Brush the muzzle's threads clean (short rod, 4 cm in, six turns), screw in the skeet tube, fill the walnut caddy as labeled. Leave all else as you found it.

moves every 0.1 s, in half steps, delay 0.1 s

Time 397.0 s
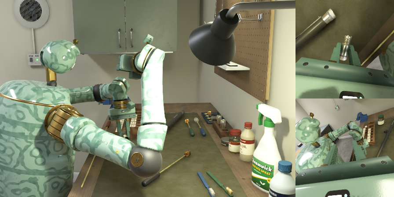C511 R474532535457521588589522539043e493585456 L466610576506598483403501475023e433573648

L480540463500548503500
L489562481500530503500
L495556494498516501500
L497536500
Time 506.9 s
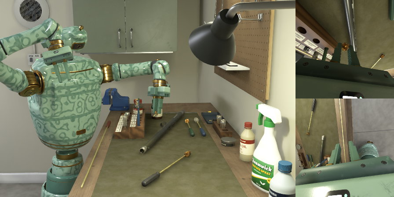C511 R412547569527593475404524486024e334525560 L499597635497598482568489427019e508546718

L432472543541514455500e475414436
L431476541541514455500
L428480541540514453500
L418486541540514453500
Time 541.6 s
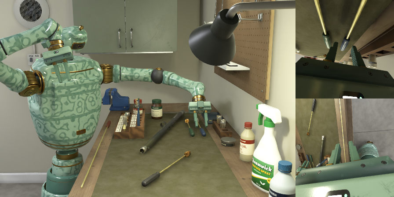C511 R412547569527593475404524486024e334524560 L559620634500577436600500500038e508565719

L499514488
L500508493
hold
hold
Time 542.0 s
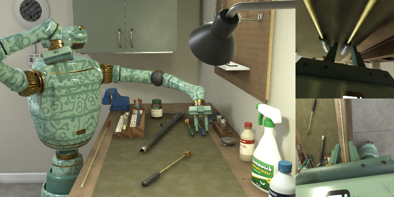C511 R412547569527593475404524486024e334524560 L559623631500577436600500500038e508566717

L500498500500500500462
hold
hold
hold
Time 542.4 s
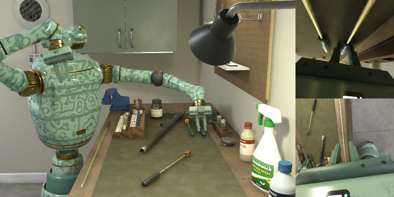C511 R412547569527593475404524486024e334524560 L559623631500577436600500500019e508566717

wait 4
L500498503
hold
L500498503
hold
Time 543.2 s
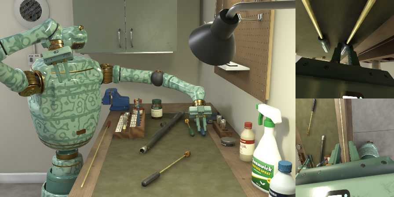C511 R412547569527593475404524486024e334524560 L559623631500576436600500500019e508566717

hold
L498488501
L498476501
L495458504505504496500
L486442505510510490500
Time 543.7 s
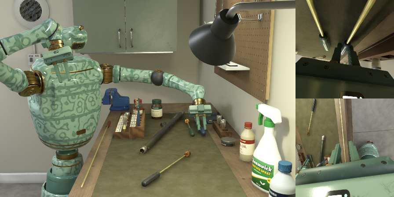C511 R412547569527593475404524486024e334524560 L559620632500577436600500500019e508563718

L464428512518518484500
L441424521525526477500
L423432524530532470500
L418444524535534469500e491430522
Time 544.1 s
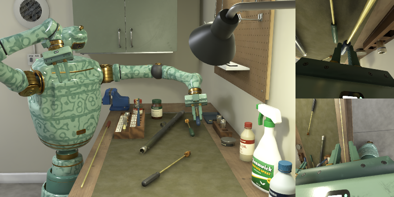C511 R412547569527593475404524486024e334524560 L548603635505587450596483480019e508551725

L422456523536534468500
L425462520536536468500
L429470518536536468500
L433472517538536467500
